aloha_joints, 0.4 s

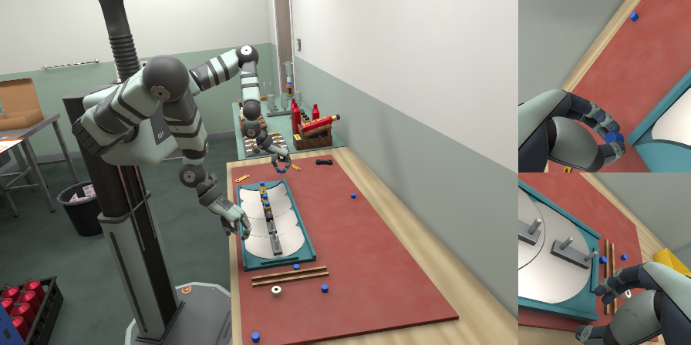R joints 122 16 27 139 48 45 28, 392 -195 898, 0 0 -100, 98 -18 0, 37, tips 13 15 105, 20 64 106, 6 64 105, -8 34 55. L joints 116 36 30 128 49 43 10, 430 259 873, -1 0 -100, -94 -34 1, 10, tips 13 -28 104, 20 -49 105, 5 -51 105, -9 -34 53. Torso joints 770. Base. Camera 690 -901 1434, -26 87 -43, 96 24 -10
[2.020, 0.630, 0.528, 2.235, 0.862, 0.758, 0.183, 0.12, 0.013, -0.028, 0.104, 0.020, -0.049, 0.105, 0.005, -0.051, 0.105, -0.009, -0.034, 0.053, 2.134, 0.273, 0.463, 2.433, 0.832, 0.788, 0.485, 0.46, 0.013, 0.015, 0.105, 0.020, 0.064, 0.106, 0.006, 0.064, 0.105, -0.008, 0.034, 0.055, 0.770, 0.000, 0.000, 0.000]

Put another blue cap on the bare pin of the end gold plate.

[2.004, 0.238, 0.713, 2.317, 1.179, 0.622, 0.780, 0.00, 0.014, -0.040, 0.100, 0.019, -0.043, 0.103, 0.005, -0.045, 0.103, -0.009, -0.034, 0.049, 2.136, 0.272, 0.464, 2.436, 0.834, 0.788, 0.487, 0.46, 0.013, 0.015, 0.105, 0.020, 0.064, 0.106, 0.006, 0.064, 0.105, -0.008, 0.034, 0.055, 0.770, 0.000, 0.000, 0.000]
